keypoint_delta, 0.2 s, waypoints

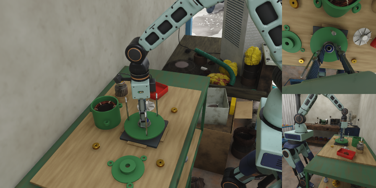R -33 603 708, 0 100 0, 0 0 100, 38. Base. Camera 683, -4 57 82, 100 7 0

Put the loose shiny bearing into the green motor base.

R500508500480500515520500485 B500500500
